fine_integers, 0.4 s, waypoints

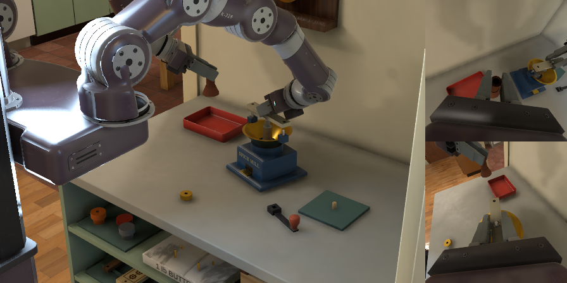R 585 -145 179, 25 78 -57, 96 -29 1, 26. L 632 72 206, 61 -57 -55, -68 -73 0, 22. Base. Camera -704 -1054 896, 68 57 -46, 64 -77 -2
58470,-14458,17903,-19157,-14238,-10099,2572,63200,7170,20591,23163,-9147,12567,2190,0,0,0

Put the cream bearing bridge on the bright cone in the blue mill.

58421,-14461,16578,-19171,-14236,-10114,39,63137,7135,20726,23096,-9244,12572,110,5,15,-1
